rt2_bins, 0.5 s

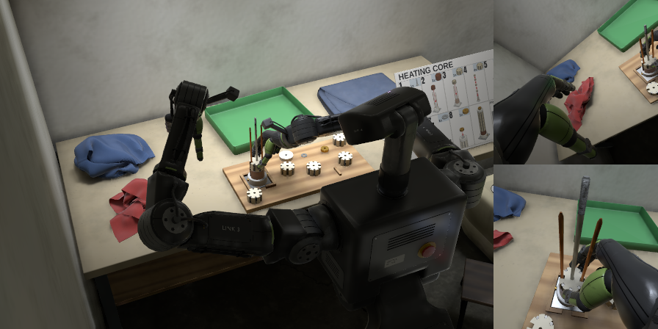R 521 124 100, 10 50 -86, 98 -17 1, 38, tips 15 20 124, 24 73 125, 6 73 125, -10 43 56, -22 41 51. L 378 354 327, 0 0 -100, -100 0 0, 96, tips 15 12 123, 21 -106 124, 4 -106 125, -13 -107 122, -28 -104 102. Base. Camera -787 631 1180, 74 -27 -62, -37 -93 -4

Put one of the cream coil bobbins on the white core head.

0 128 128 128 128 128 128 142 126 98 137 130 146 132 128 144 133 128 128 128 128 128 128 128 128 128 128 128 128 0 128 128 128 128 128 128 128 128 128 128 128 128 128 128 128 128 128 128
